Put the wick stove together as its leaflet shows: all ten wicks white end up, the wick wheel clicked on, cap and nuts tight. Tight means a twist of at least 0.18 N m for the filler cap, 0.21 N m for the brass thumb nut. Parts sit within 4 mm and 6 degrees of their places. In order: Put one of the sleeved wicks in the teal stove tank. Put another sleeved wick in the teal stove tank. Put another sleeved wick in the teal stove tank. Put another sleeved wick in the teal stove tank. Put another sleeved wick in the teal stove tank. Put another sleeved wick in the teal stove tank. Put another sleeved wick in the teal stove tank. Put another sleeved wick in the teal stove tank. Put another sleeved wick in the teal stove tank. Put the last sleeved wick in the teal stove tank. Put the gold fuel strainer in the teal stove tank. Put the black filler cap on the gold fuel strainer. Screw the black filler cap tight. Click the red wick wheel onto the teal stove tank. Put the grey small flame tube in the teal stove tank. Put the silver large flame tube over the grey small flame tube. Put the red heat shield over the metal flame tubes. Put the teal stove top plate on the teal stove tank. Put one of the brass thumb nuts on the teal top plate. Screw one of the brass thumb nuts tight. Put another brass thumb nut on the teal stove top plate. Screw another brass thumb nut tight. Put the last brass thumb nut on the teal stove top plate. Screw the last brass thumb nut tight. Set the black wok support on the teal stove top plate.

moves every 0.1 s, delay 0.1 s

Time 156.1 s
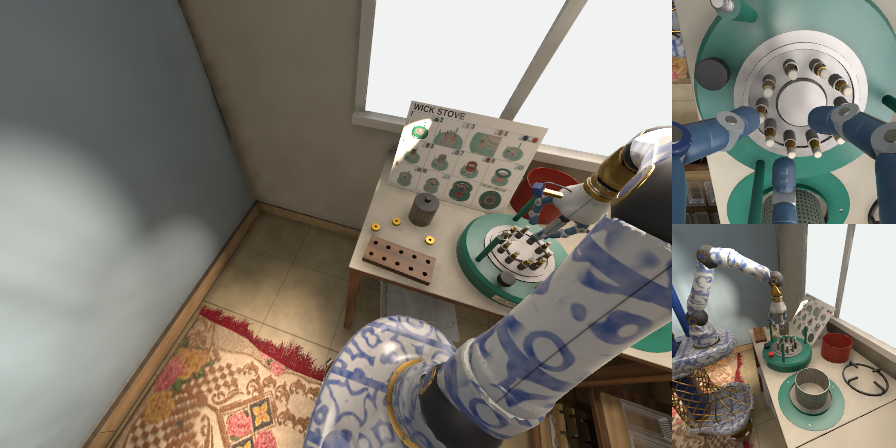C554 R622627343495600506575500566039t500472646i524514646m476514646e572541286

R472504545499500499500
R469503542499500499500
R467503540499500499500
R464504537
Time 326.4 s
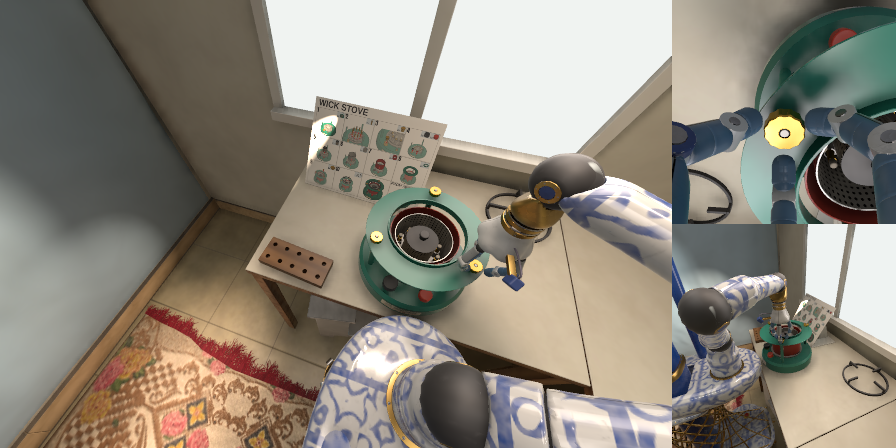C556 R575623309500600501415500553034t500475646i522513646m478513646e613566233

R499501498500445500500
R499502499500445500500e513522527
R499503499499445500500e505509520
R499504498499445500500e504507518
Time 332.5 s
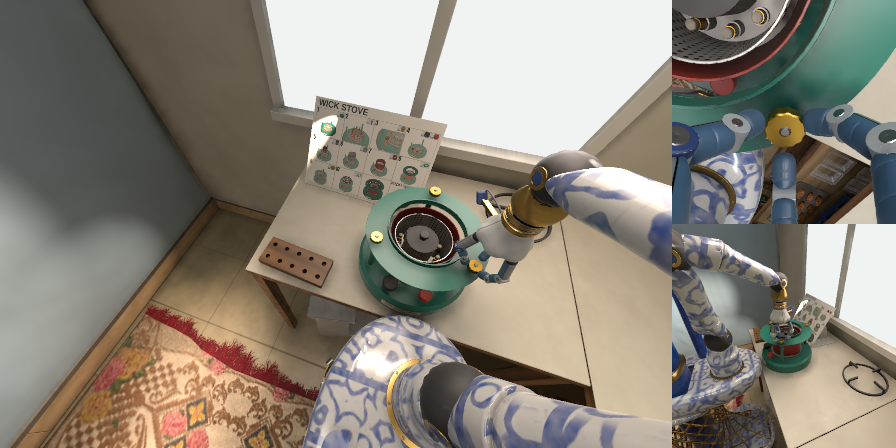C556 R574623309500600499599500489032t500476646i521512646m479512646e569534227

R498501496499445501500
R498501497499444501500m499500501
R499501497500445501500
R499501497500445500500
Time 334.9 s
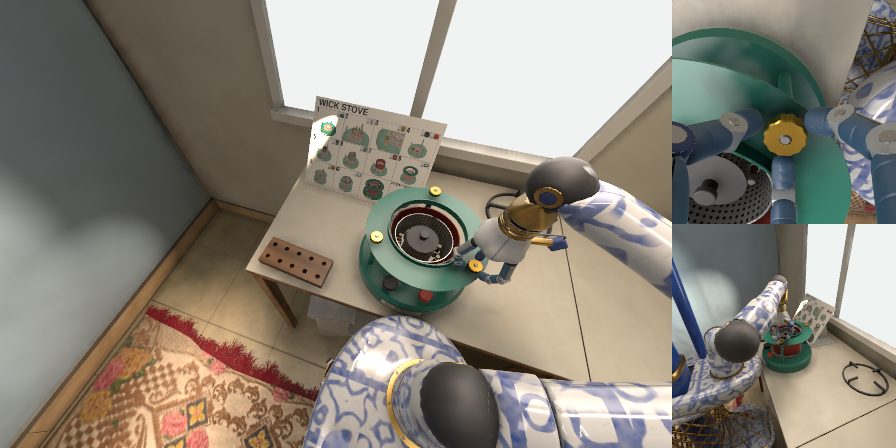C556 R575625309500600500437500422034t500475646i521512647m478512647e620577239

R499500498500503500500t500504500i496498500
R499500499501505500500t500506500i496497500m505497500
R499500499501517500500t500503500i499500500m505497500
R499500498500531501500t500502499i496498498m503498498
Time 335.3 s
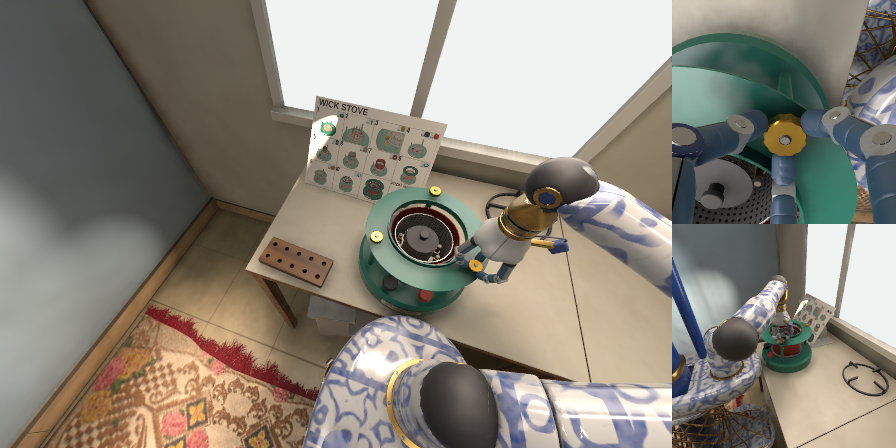C556 R574625309500600500431500428026t500479647i519511647m482510647e619576238

R500500498500543500500t500507496i489495495m509495495
R500500498501552500500t500512494i483492492m513492492
R499499498501555500500t500513494i481491491m516490491
R499499498501555500500
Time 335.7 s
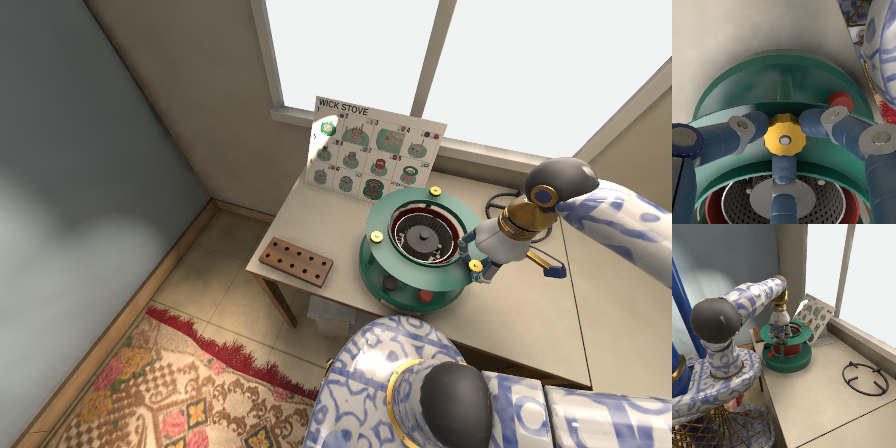C556 R574626309500600500400500500023t500480646i518509646m484509646e610562231

R499499498501555500500i483492491
R499499498501555500500
R499499497501555500500t500513494m516492491e473472510
R499498497501555500500
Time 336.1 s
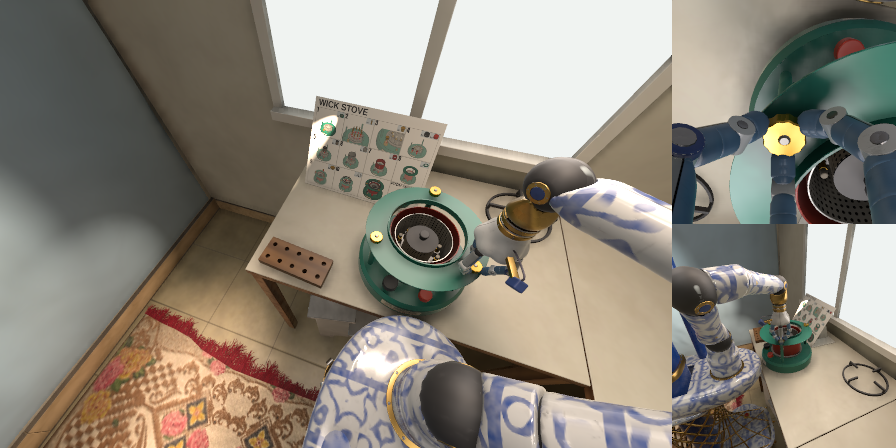C556 R575626309501600500427501569023t500480646i518509646m484509646e600552228

R498498497501555501500
R498498497501555500500
R498498496500555500500
R497498496500555501500
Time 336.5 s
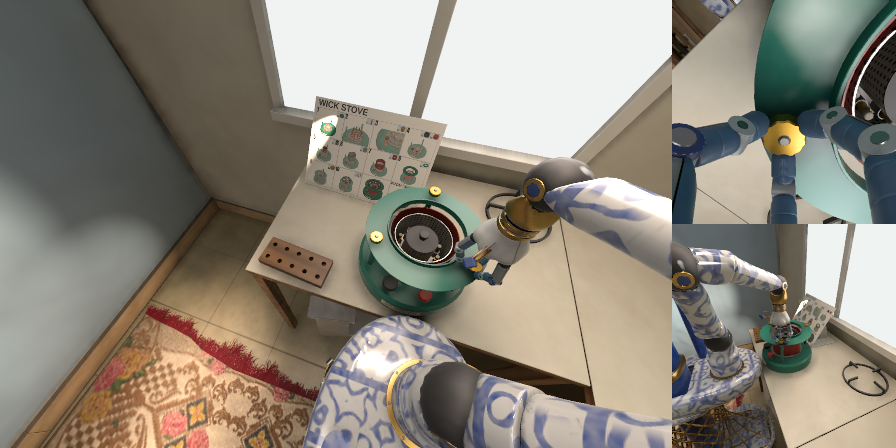C556 R575626309501600499504501600023t500480646i518509646m484509646e585541226

R497498496500555500500
R497498495500555500500
R497498495500555500500i483493492m516490491
R497498495500555500500e464486528
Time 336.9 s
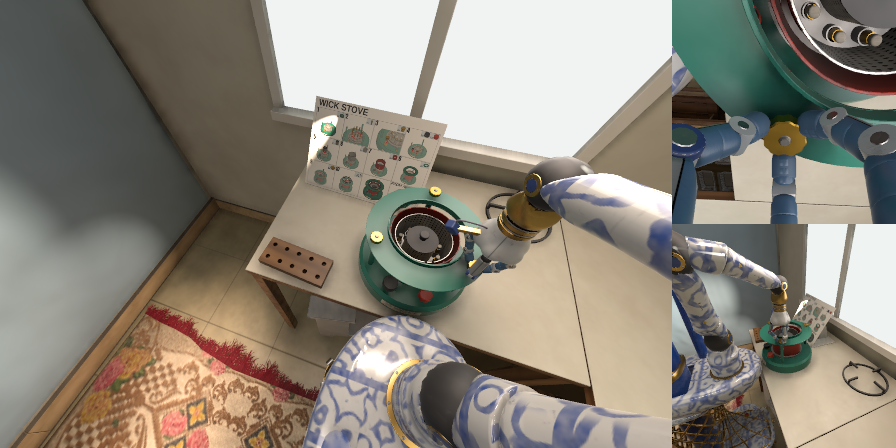C556 R574626309500600499584501553023t500481646i518510646m484510646e569533228

R497498496500555500500e465487529
R497498496500556500500e470489530
R497498496500555500500e473491529
R497498495499555500500e479493527
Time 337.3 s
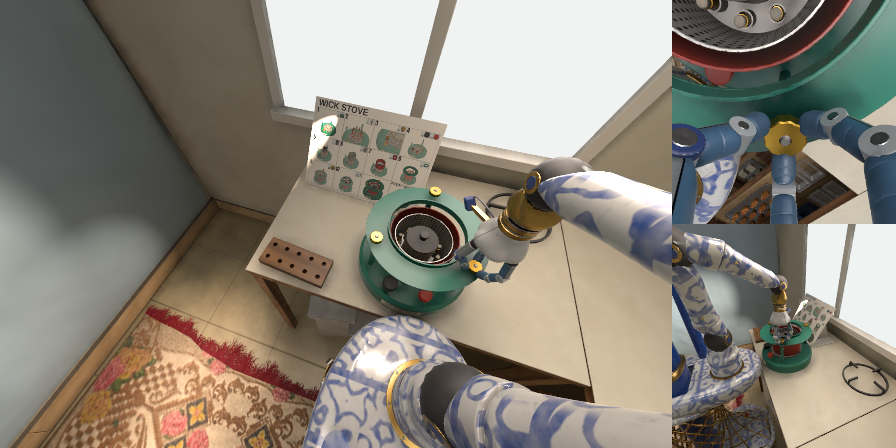C556 R574626309500600499598500481023t500481646i517510646m483509647e562531230

R498498495499556500500e484494527
R498498495500555500500e487495525
R497498495500555500500e486495525
R498498496499552500500
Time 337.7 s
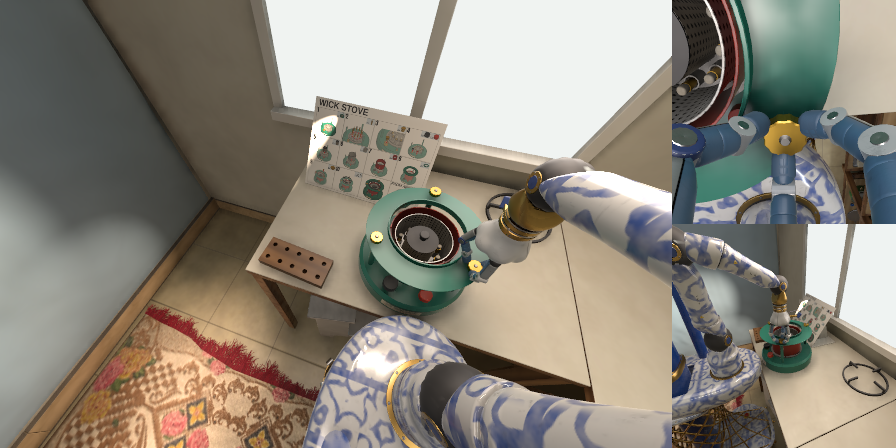C556 R574626309499600500541500409023t500480646i518510647m483509646e559531230

R498498496499532500500
R497498496500510500500
Rt500510496i484494493m514492493
Rt500508496i486495493m512493493
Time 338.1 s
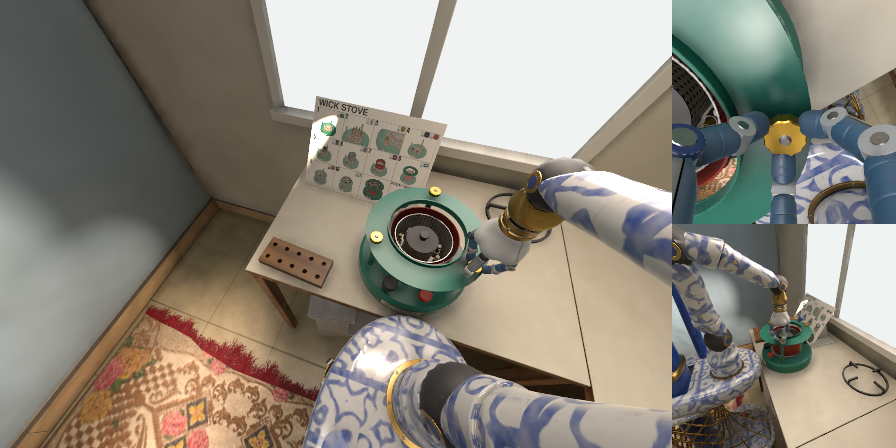C556 R574626309499600500514500401023t500480646i518510647m483509647e558530230

Rt500507497i489496495m510495495
R498497495499498500500t500503499i496498498m504498498
R497497496499494500500t500500499i501500500m499500500
R497496496500482501500t500499500i501501500m499501500
R497495495500469501500t500499500i501501500m499501500
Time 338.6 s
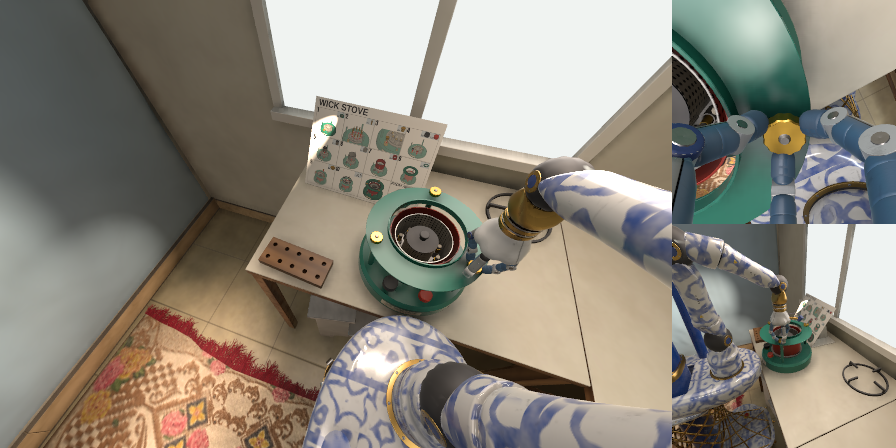C556 R574625309499600499522500402026t500479646i519511647m482509647e559531230

R498495495499457501500t500498500i502501500m498502500e495497522
R498497496499448501500t500497500i503501500m497502500e496497523
R497499496499445501500i503501500m497502500e502498522
R497500496500445501500t500498500e506498521
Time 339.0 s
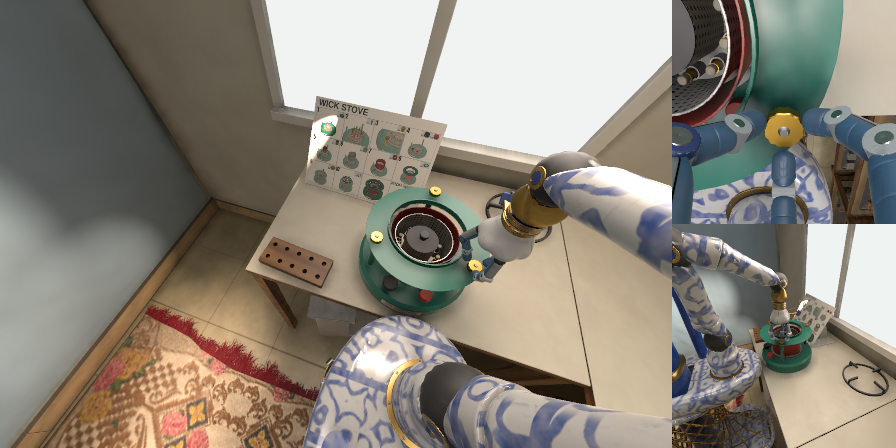C556 R575623309500600499580500440031t500476646i521512647m480511647e565532228

R497500496499445502500e511500519
R498501495499444501500t500499500m499501500e517502519
R498501496500444501500e522505517
R498501496499444501500
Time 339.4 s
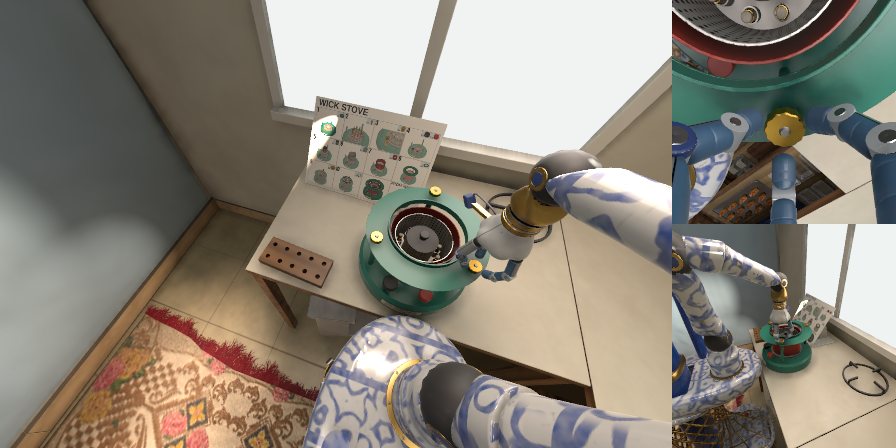C556 R575623309500600499598500521034t500475646i522512647m478512647e575536226

R499501498499444501500
R499501498500444501500
R498501498500445500500
R499501498499445500500
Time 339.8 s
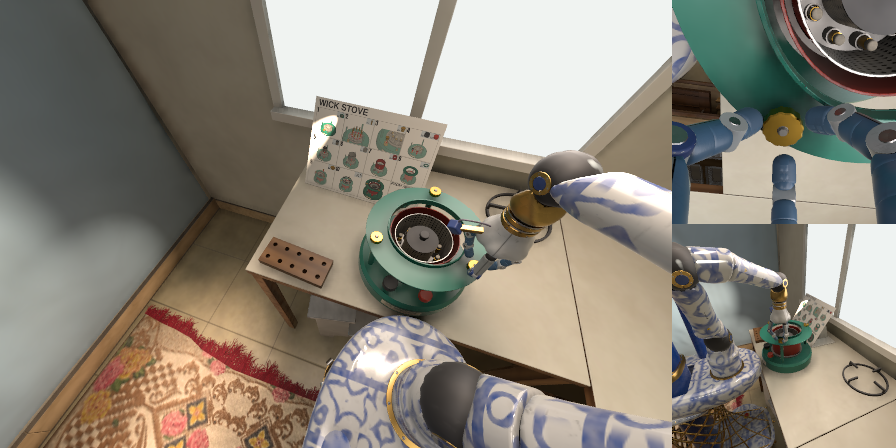C556 R575623309501600500548500588035t500475646i522512647m478513647e590544226

R499501498499445500500
R499501498500445501500
R499500498500445501500
R499500499499445500500
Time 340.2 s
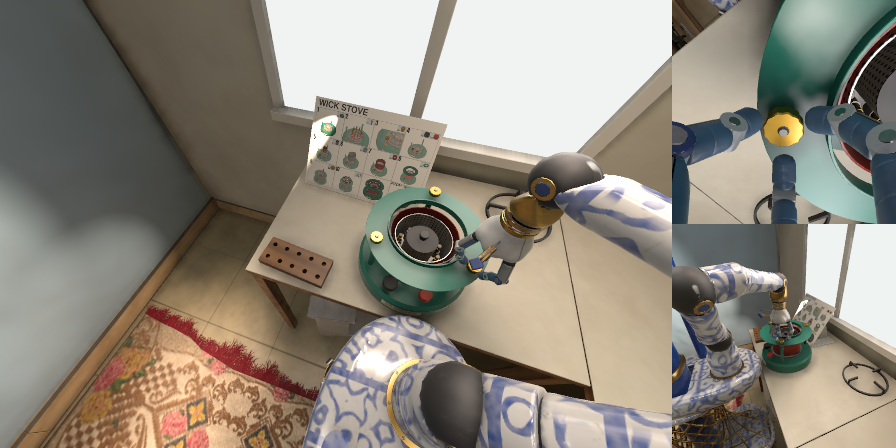C556 R575623309500600501464499593035t500475646i522512647m478513647e605557229

R499501499499445500500
R499501498500445500500
R499500498500444500500e524533531
R499500498499445500500
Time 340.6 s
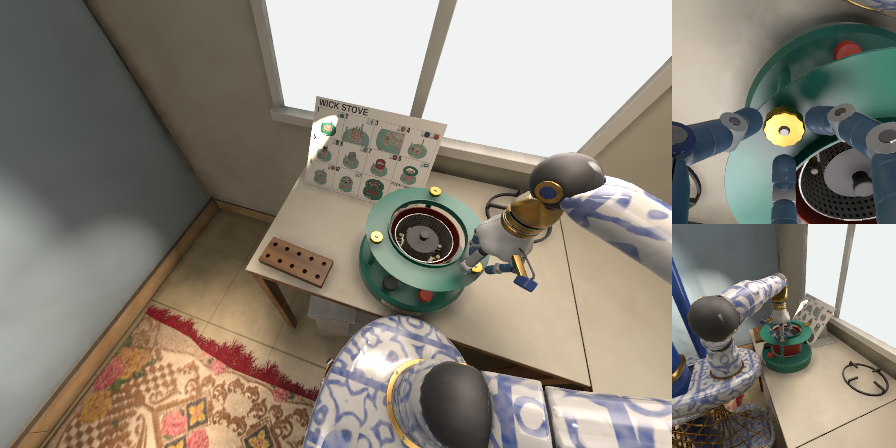C556 R575624309500600501410500544035t500475646i522512647m478513647e613566233

R499502499499445500500e513521528
R499503498500445500500e505508519
R499504498500445500500e502503515
R499505498500448500500e503505516
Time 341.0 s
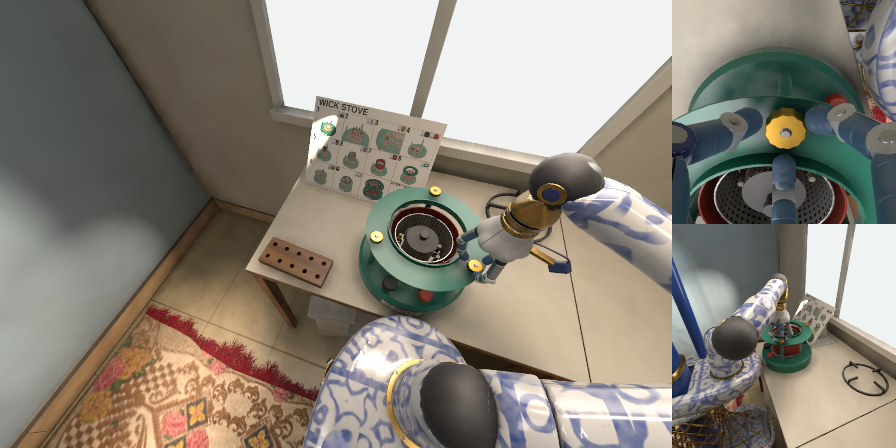C556 R575624309499600500408500461035t500475646i522512647m478513647e619576238

R499504499500469500500e503505516
R500501498500490500500
hold
R499500498
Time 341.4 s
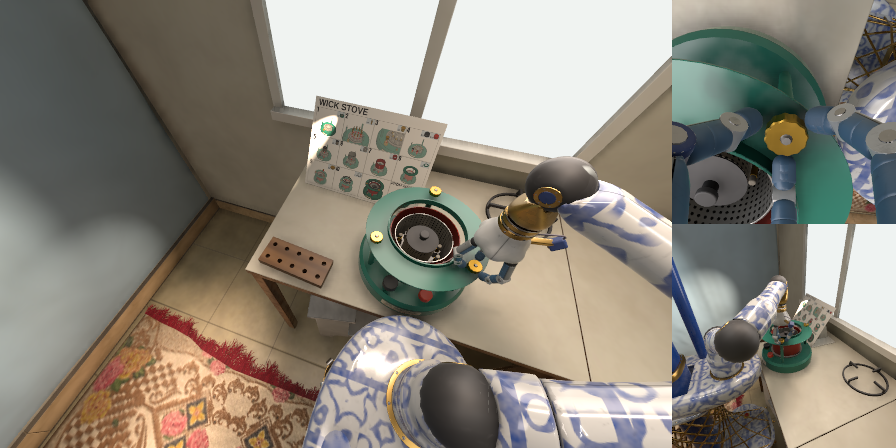C556 R575625309500600500438500421035t500475646i522512647m478513647e620577239

Rt500502500i496499499m503498499
R499500499500502500500t500505500i494498499m505497499
R499500499500504500500m505497500
R499500498501504500500t500505500i499499500m504498500
